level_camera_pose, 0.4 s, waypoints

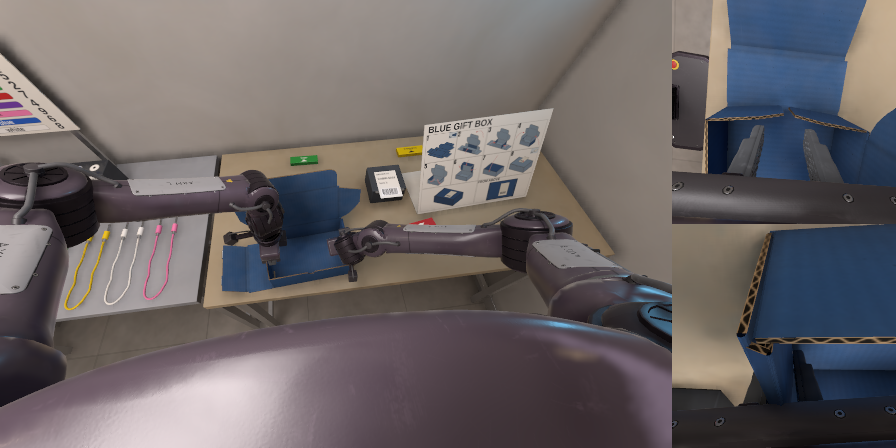R 29 750 368, -3 85 52, -97 9 -21, 18. L -189 696 297, -14 99 1, -20 -4 98, 40. Base. Camera 776, 0 87 50, 100 0 0
R507688342497585552403509479018 L453674324486599501480496598040 B500500500

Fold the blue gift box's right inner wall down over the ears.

R508691341499585553403512480024 L453674324486599500480497598040
